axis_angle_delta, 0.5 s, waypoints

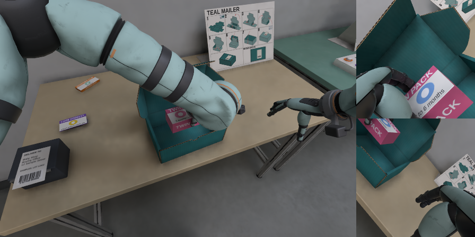R 430 -301 162, 0 0 -100, 90 43 0, 81, tips 13 -11 103, 18 89 104, 3 90 105. L 480 -30 160, 19 9 -98, -90 -39 -21, 56, tips 12 -1 105, 17 -69 105, 4 -69 105. Base. Head 0 42. Camera 136 -3 526, 66 0 -75, 0 -100 0

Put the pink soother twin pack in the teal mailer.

right position: 0.0 0.0 0.0; thumb: 0.0 0.0 0.0; index: 0.1 0.0 0.0; middle: 0.0 0.0 0.0
left position: 1.1 -0.5 -1.7; rotation: -0.56 -0.64 -0.53 0.7; gripper: 4.1; thumb: 0.0 -1.7 0.0; index: 0.0 0.9 -0.1; middle: 0.0 0.6 -0.1
base: 0.0 0.0 0.0
